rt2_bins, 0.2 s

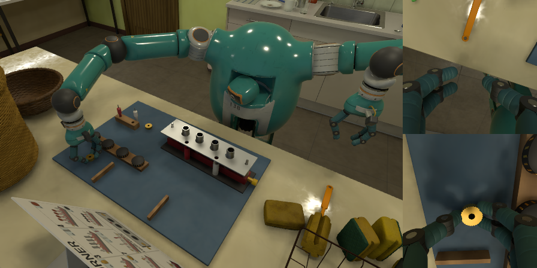R 525 -469 30, -1 0 -100, -97 24 1, 17, tips 0 -17 144, 12 17 146, -12 17 146. L 319 314 190, 0 0 -100, 3 -100 0, 32, tips 0 25 145, 12 -24 147, -12 -24 147. Base. Camera 970 66 683, -71 -21 -67, -31 95 2

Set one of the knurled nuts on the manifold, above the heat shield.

0 127 132 140 128 128 145 250 128 128 128 128 128 128 128 128 128 128 128 128 128 128 128 190 128 128 128 128 128 128 128 128 128 128 128 128
